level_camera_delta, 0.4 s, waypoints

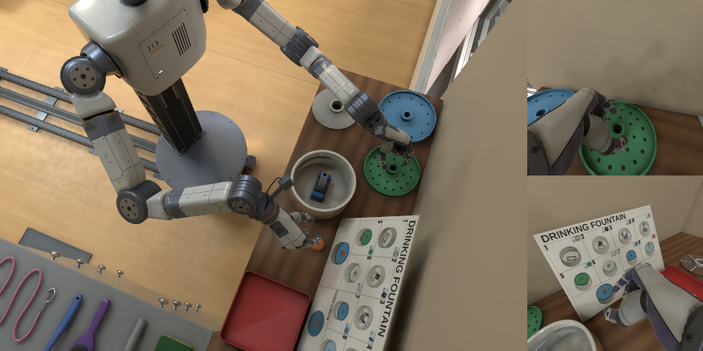R 92 1001 211, 62 75 22, 33 0 -94, 19, tips 16 23 124, 15 70 126, 6 44 74, -10 40 66, -22 39 60. L 359 1122 437, 9 81 -58, -99 0 -16, 31, tips 15 -15 124, 15 -78 125, 6 -43 74, -10 -40 66, -21 -39 59. Base. Camera 1177, -3 94 34, 100 4 0

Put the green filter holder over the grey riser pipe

R499504495500501499499t500499500i500500500m500500500r500500500l501500499 L501534500500499500499t500500500i500500500m500500499r500499499l500500499 B500500500
